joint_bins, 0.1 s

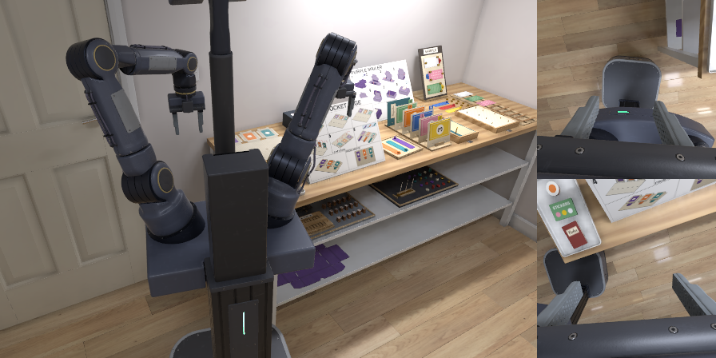R joints 30 2 0 92 -18 76 -27, 343 -463 339, 0 0 -100, 0 -100 0, 110. L joints -30 11 11 108 -18 76 48, 320 62 347, 0 0 -100, 0 -100 0, 65. Torso joints 572. Base. Camera -945 144 945, 81 -23 -53, -26 -97 2

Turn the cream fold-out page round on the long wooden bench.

129 128 128 128 128 128 127 255 127 128 128 128 128 128 129 152 128 143 144 126
